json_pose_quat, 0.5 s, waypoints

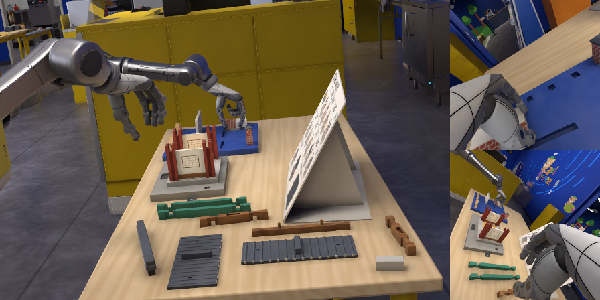R 556 -308 240, 16 23 -96, 55 79 28, 40, tips 14 23 134, 25 79 135, 6 79 136, -11 80 131. L 758 514 26, 0 -7 -100, -100 -2 0, 19, tips 15 -26 134, 16 -75 135, 7 -47 80, -11 -44 71. Base. Camera 724 -1599 536, 0 96 -27, 99 -3 -11
{"right": {"position": [0.556, -0.308, 0.240], "rotation": [0.042, 0.297, 0.945, 0.133], "gripper": 0.040, "thumb": [0.014, 0.023, 0.134], "index": [0.025, 0.079, 0.135], "middle": [0.006, 0.079, 0.136], "ring": [-0.011, 0.080, 0.131]}, "left": {"position": [0.758, 0.514, 0.026], "rotation": [0.026, 0.713, -0.700, 0.026], "gripper": 0.019, "thumb": [0.015, -0.026, 0.134], "index": [0.016, -0.075, 0.135], "middle": [0.007, -0.047, 0.080], "ring": [-0.011, -0.044, 0.071]}, "base": [0.000, 0.000, 0.000]}

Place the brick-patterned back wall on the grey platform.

{"right": {"thumb": [0.014, 0.023, 0.135]}, "left": {"position": [0.762, 0.545, 0.046], "rotation": [0.026, 0.706, -0.708, 0.026], "gripper": 0.049, "thumb": [0.011, -0.005, 0.134], "index": [0.016, -0.097, 0.136]}}
